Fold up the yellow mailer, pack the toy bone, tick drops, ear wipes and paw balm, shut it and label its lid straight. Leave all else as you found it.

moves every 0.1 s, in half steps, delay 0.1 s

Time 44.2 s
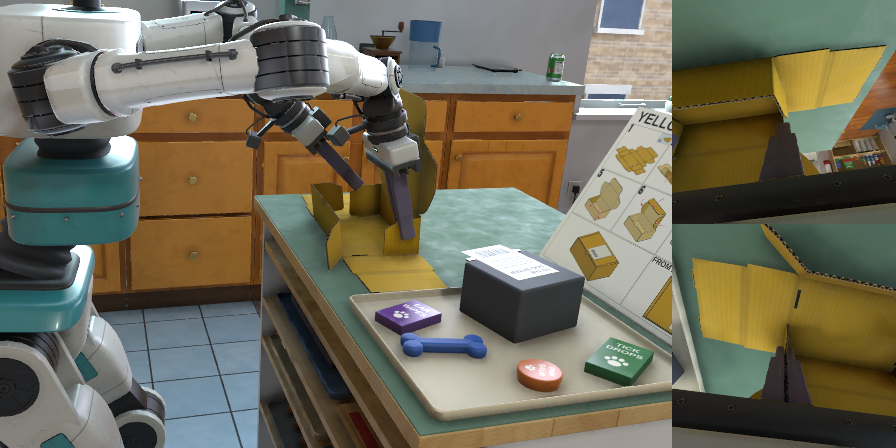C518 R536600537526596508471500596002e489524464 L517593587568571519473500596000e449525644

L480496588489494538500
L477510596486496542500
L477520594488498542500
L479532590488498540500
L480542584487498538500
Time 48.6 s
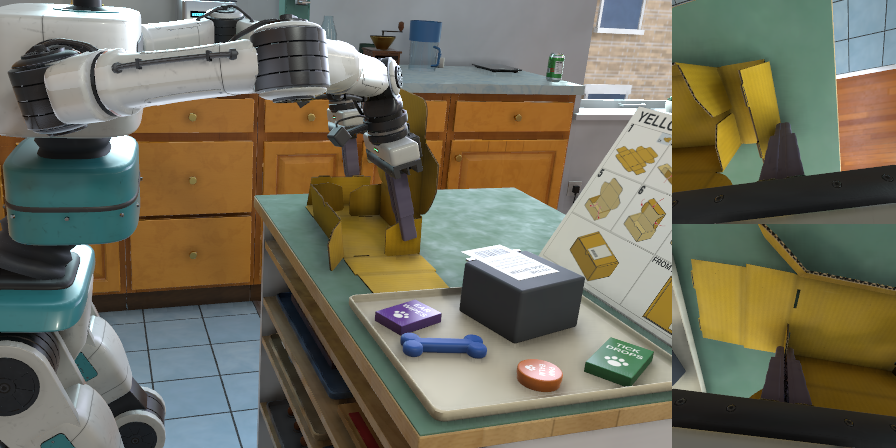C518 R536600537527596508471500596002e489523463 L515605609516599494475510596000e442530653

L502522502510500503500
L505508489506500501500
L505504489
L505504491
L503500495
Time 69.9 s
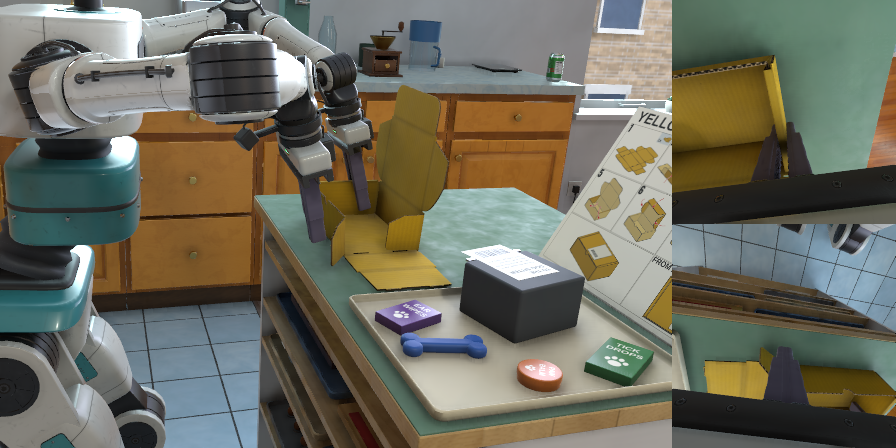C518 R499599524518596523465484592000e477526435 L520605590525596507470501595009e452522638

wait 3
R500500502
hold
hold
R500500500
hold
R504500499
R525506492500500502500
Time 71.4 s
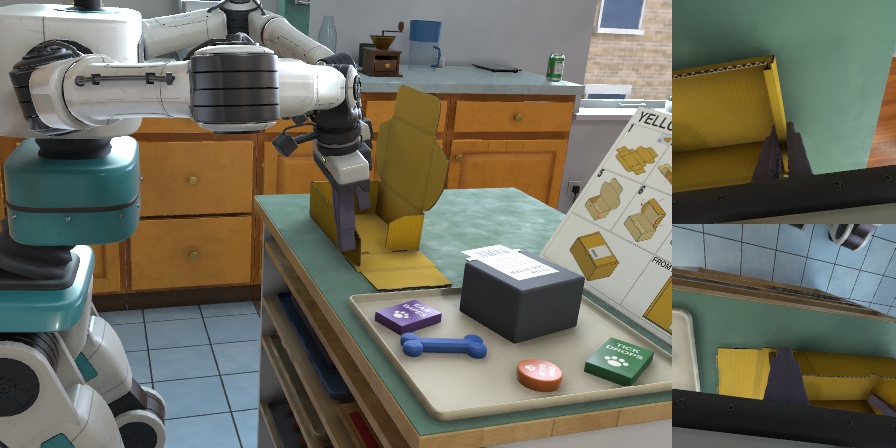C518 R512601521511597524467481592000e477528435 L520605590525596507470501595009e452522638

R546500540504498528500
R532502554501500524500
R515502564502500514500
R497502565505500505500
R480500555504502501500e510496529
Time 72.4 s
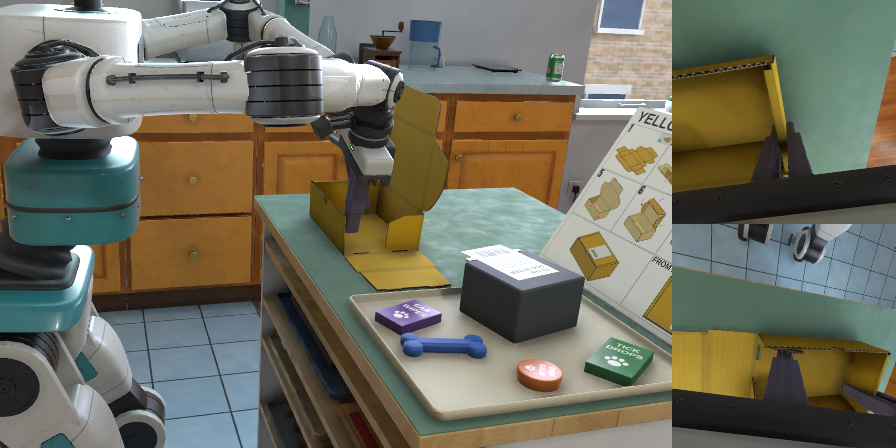C518 R511601543491595529471470591000e488529455 L520605590525596508470500595009e452522638

hold
hold
R521478495498500500500
R539454490496500499500
R539432492495500491500
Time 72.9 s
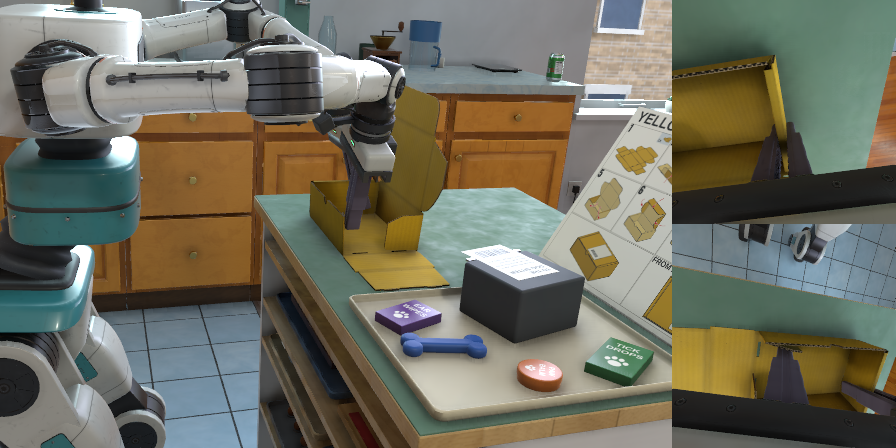C518 R514597543491596528471470591000e488529455 L520605590525596507471500596009e452522638

R529428490492500485500
R540446466490502483500
R556474439486502484500
R567496420484502486500e489484479
R569508415484502486500
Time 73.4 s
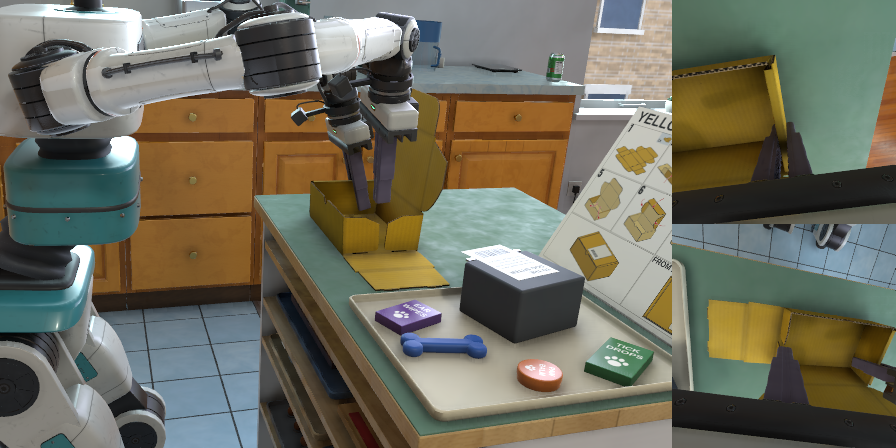C518 R526584533504598519469483593000e486521455 L520605590525596508471500596009e452522638

R564524414486502490500
R557538415489500494500
R553550416489500495500
R549554420489502495500
R541556434491502495500
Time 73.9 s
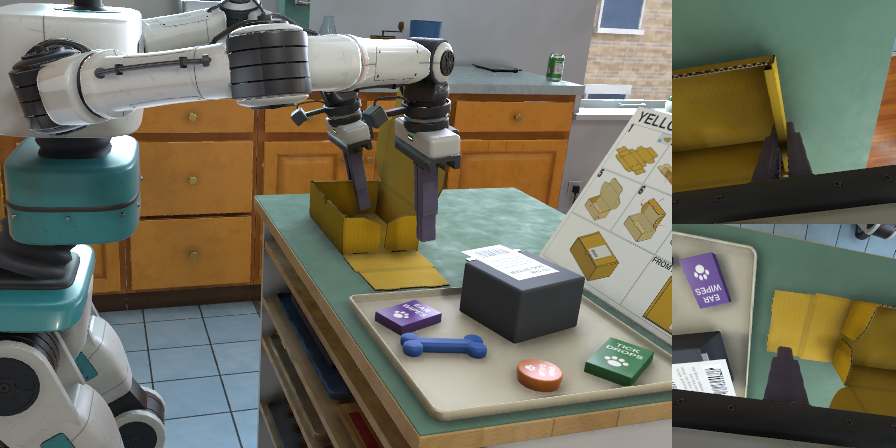C518 R542593509511599508469496595000e484523449 L520605590525596507471500596009e452522638

R531556449
R516552471498500498500
R507546491e505512503
R502528500
R500510500
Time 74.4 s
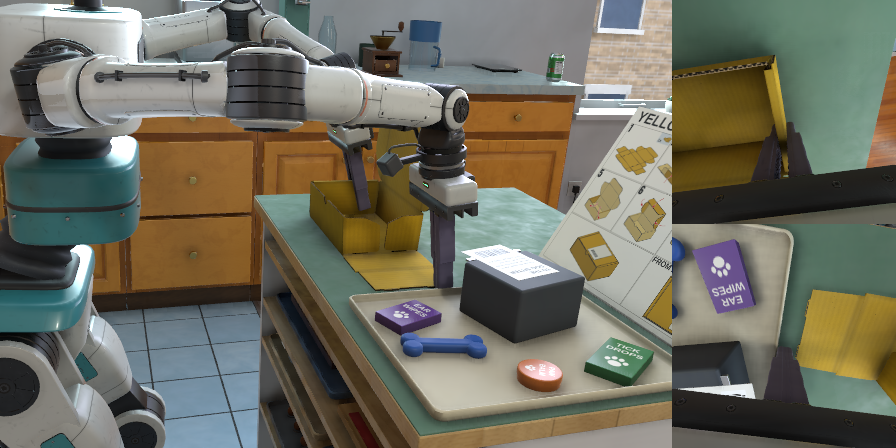C518 R547607500513599504469500595000e484529446 L520605590526596507471500596009e452522638

R500502500
hold
R500500502
R495506505498502500500
R491510509498504500500
R492508513
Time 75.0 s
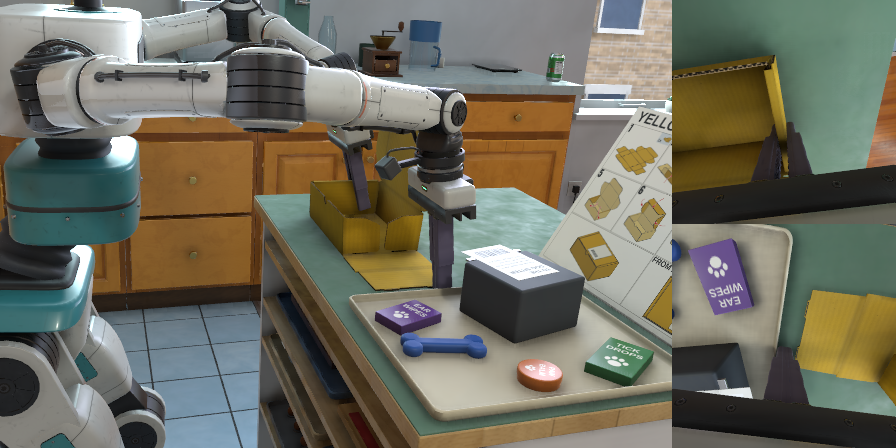C518 R546608500513599504470500595000e484529446 L520605590525596507471500596009e452522638

R494504515
R496502513
R497502508
R497496508502500502500
R497490510504498501500
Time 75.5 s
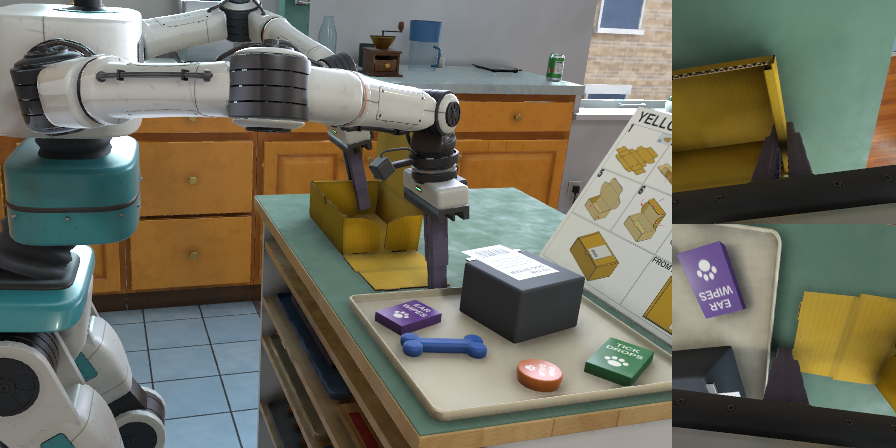C518 R545608502513599503471501596000e485529447 L520605590525596508471500596009e452522638

R498480512510498503500
R496476515515500504500
R495472519519500505500
R494470525521498507500
R493474533523498507500
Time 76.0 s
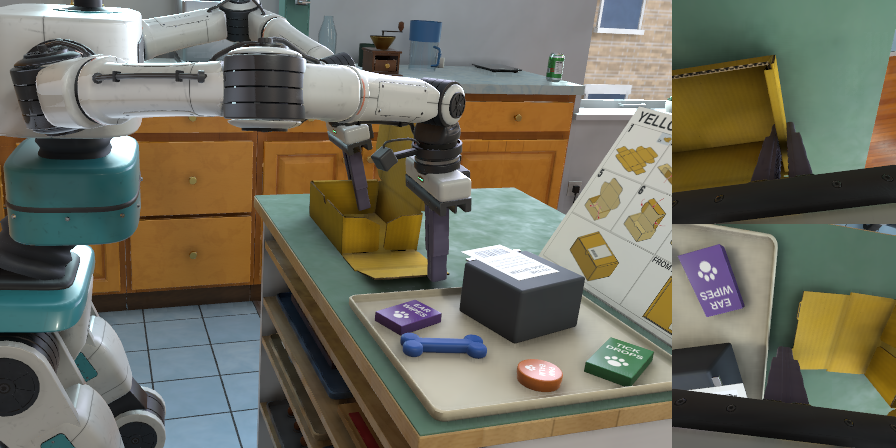C518 R545603503511599511472493596000e483529445 L519605591525596508471500596009e452522638

R490482540523500507500
R485498549519500507500
R482516559513498506500
R477528568
R485522553500500500500
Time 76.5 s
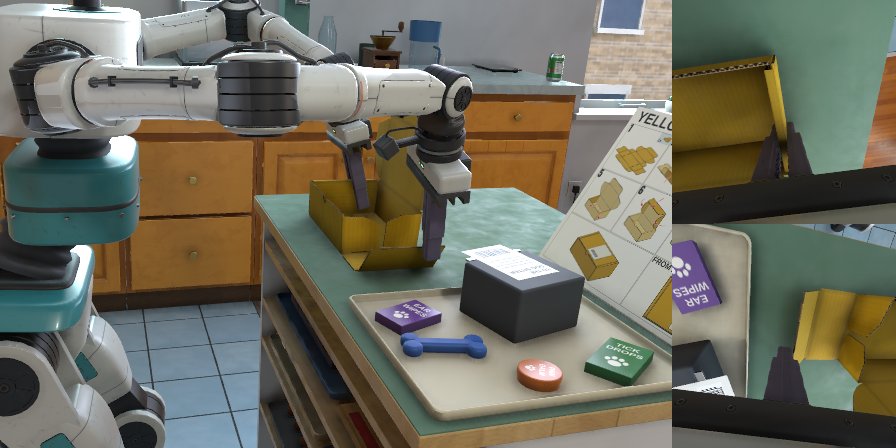C518 R542599512506596526472477593000e483530444 L519605591525596508470499595009e452522639

R488516544493500497500
R491514534487500496500
R496516515487498496500
R503524492485498496500e504492514
R508530473485500496500e503494510
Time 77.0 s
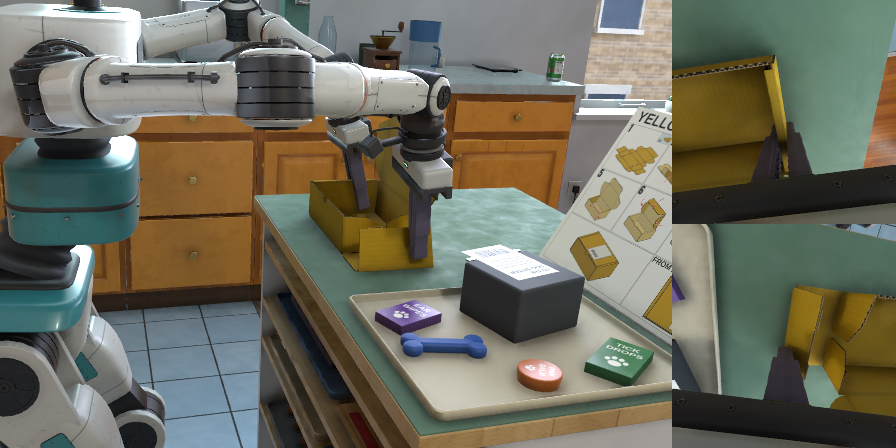C518 R539603521509598518471486595000e486530451 L519605591525596508470500595009e452522638

R508532483487500496500 L501510494
R502522498492500497500
R497508510496500499500
R498504512
R497504510
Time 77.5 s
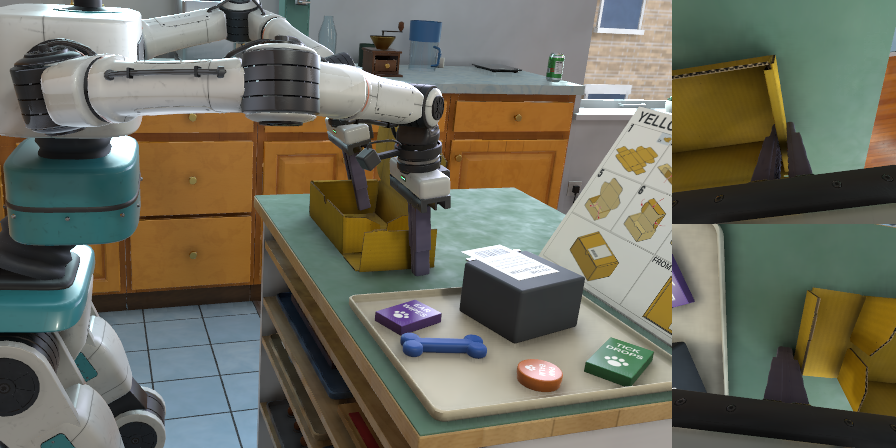C518 R540608518512599507471497596000e487529454 L519605591525596508470500595009e452522638

R499498506500500500500
R499494506
R501486504504500501500
R501482506508500503500
R501480506510500503500
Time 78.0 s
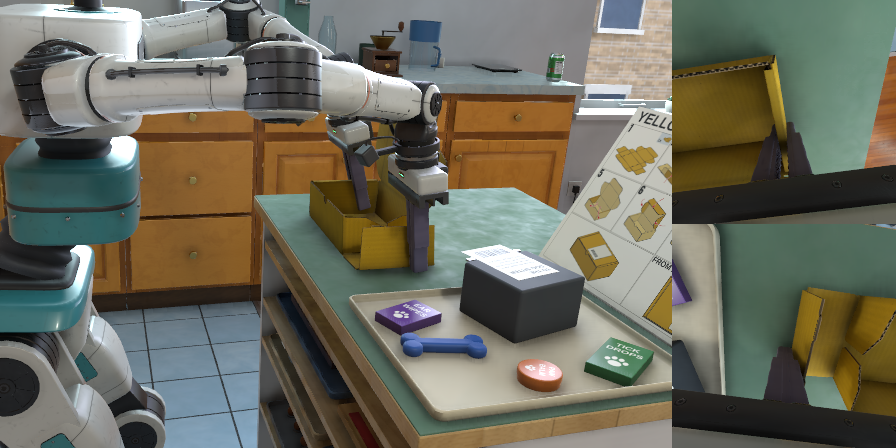C518 R540607519512599507471496596000e488528455 L519605591525596508470500595009e452522638

R499478508513500504500
R497476510517500506500
R498476514521500505500
R497474521523500507500
R494472525523500507500
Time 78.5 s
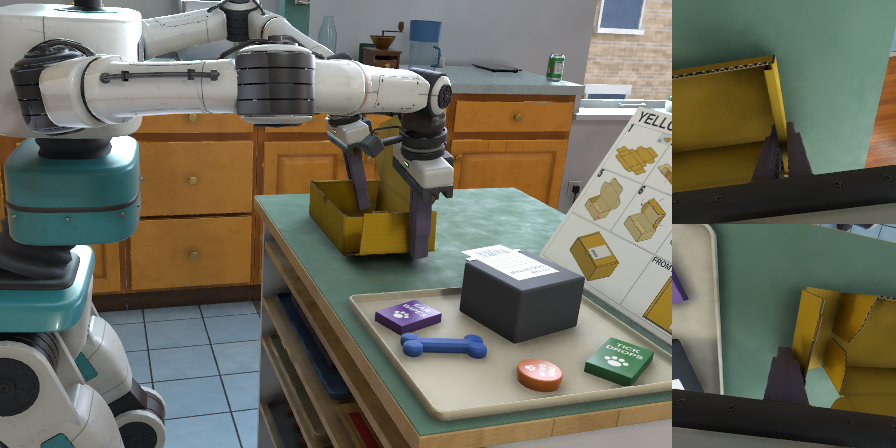C518 R539602521508598520471483594000e486529450 L519605591525596508470500595009e452522638

R492474531525500508500
R490478532525500508500
R495488523
R499496510506500501500
hold
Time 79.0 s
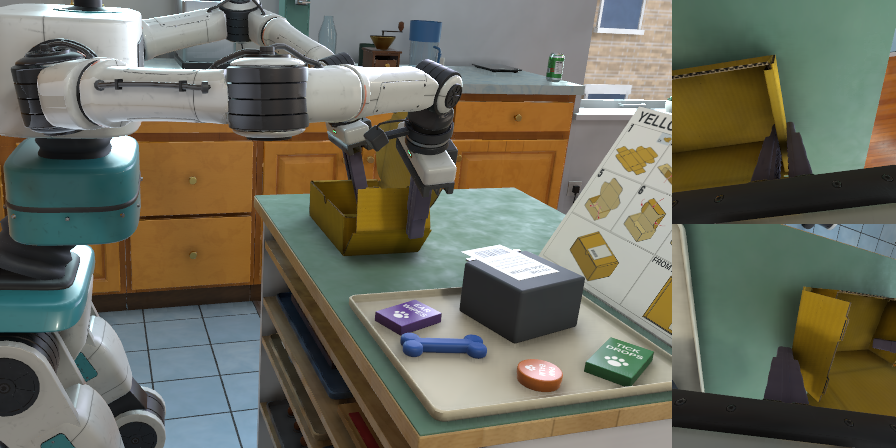C518 R538595527502592538473464589000e485531446 L519605591525596508470500595009e452522638

hold
R499502506515500504511
R498502512529500508523
R498502514536500511500
R498498516538502509540
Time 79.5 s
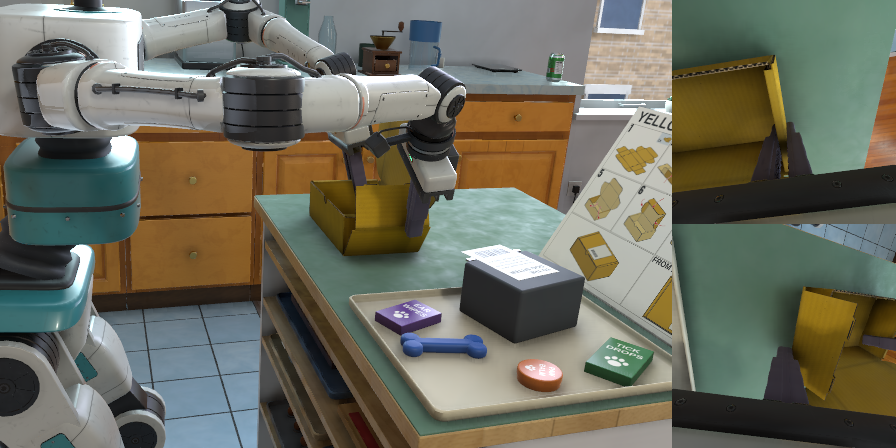C518 R537595528500587549474453585000e483535443 L519605591525596508470500595009e452522638

R497492521537502507526
R497484523535502507500
R498486516523502505500
hold
hold
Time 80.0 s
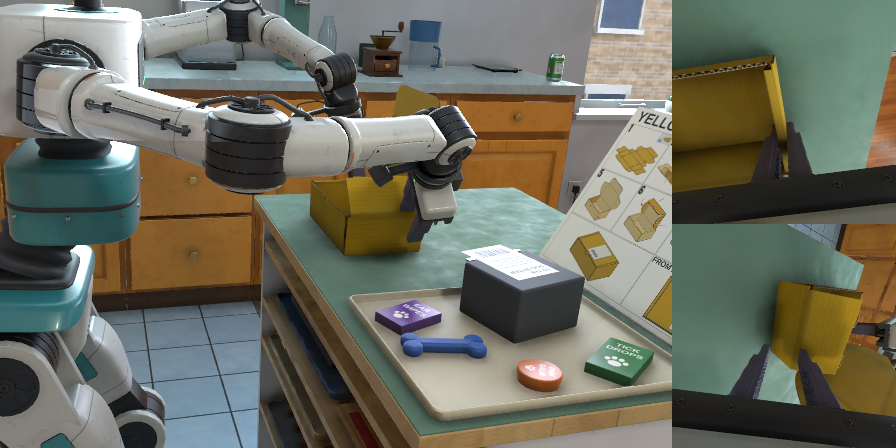C518 R536593533496569572479428567044e480544438 L520605591526596507470500595009e452522639

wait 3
R498504500
hold
hold
R500504500
hold
R500504502
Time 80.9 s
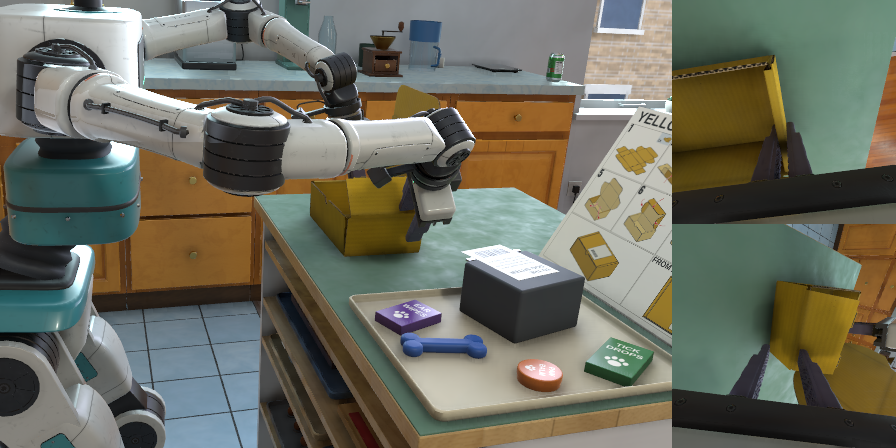C518 R536593533496568573480428566045e480544438 L520605591526596508470500595009e452522638

R495496519500502498500e502488502
R489490536497504494497
R488494542493504493500
R489504538489504492496
R492512529480504489500
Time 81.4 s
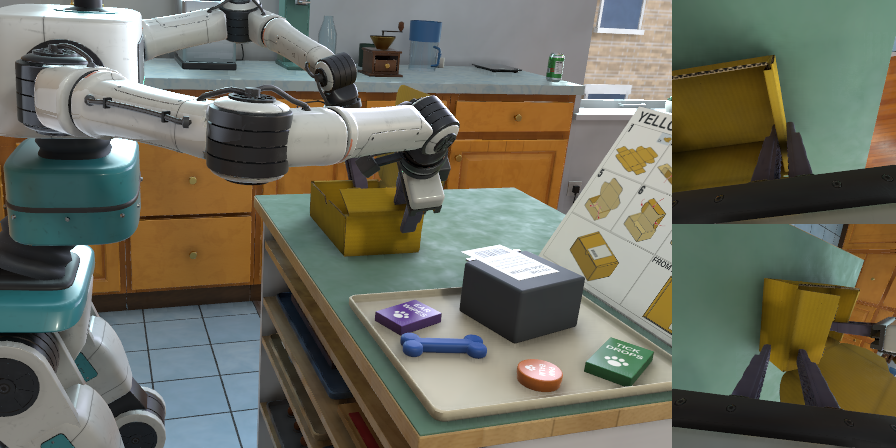C518 R534592540500571571479431569040e480541439 L520605591526596508470500595009e452522638

R495514519472504488500
R497514510468502486500
R497516508466500487497
R499518508464500489500
R499520508464500489497
